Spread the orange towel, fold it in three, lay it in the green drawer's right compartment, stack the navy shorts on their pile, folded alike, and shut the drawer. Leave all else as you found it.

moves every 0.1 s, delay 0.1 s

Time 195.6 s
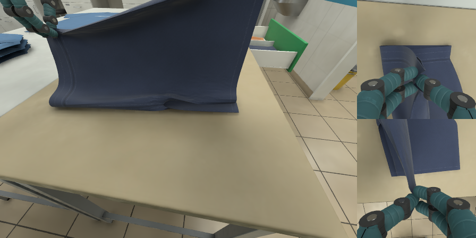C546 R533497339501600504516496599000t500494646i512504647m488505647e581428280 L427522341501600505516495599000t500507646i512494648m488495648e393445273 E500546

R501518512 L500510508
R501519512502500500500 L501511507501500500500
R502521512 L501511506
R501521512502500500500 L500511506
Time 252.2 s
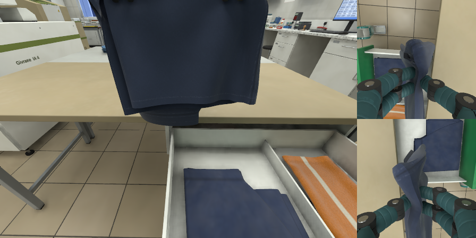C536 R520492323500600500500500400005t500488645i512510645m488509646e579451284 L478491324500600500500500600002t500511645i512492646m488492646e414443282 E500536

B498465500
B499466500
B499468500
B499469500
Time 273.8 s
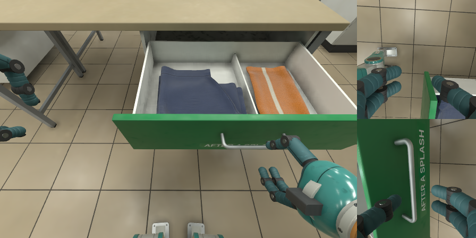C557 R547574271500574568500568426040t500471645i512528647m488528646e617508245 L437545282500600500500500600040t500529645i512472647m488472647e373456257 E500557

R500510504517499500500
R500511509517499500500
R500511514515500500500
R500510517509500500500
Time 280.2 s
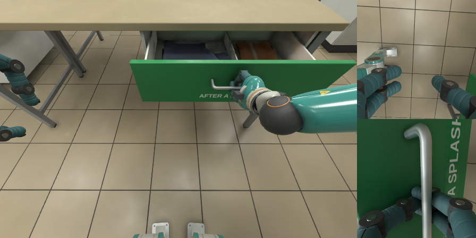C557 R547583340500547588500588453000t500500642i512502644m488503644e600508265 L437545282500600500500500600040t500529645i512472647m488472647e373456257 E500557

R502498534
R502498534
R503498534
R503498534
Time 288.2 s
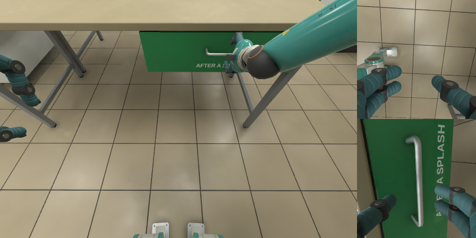C557 R547577368500548588500588452050t500465646i512532647m488532647e576490285 L437546282500600500500500600040t500529645i512472647m488472647e373456257 E500557

R502486470497500500500e517478502
R502488470497500500500e515479501
R503488471497500500500e515481500
R504489470497500500500
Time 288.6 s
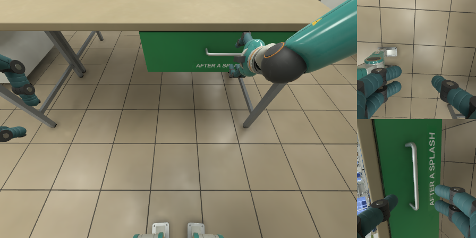C557 R548571355500552586500586448049t500466646i512532647m488532647e584480286 L437546282500600500500500600040t500529645i512472647m488472647e373456257 E500557

R505489471497500500500
R506490471497500500500
R506492475497500500500
R505494479497500500500
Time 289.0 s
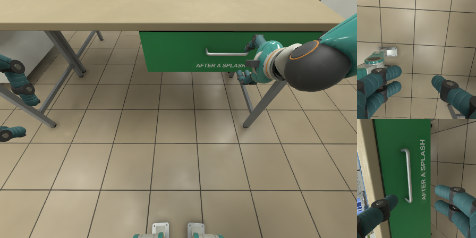C557 R550566342500556583500583444049t500466646i512532647m488532647e591474285 L437545282500600500500500600040t500529645i512472647m488472647e373456257 E500557

R504496484
R503497488499500500500
R502499493
hold
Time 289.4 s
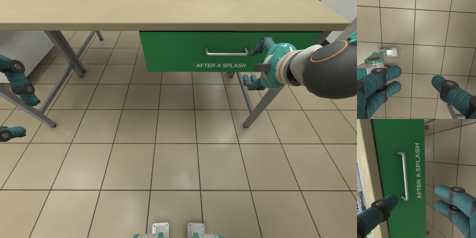C557 R552565335501558582500582442049t500466646i512532647m488532647e595471284 L437545282500600500500500600040t500529645i512472647m488472647e373456257 E500557

R500500500
hold
hold
hold
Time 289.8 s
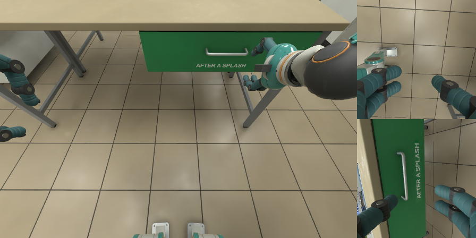C557 R552565335501558582500582442049t500466646i512532647m488532647e596471283 L437545282500600500500500600040t500529645i512472647m488472647e373456257 E500557

hold
hold
hold
hold
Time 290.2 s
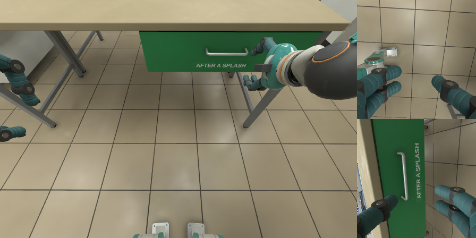C557 R552565335501558582500582442049t500466646i512532647m488532647e596471283 L437545282500600500500500600040t500529645i512472647m488472647e373456257 E500557

done
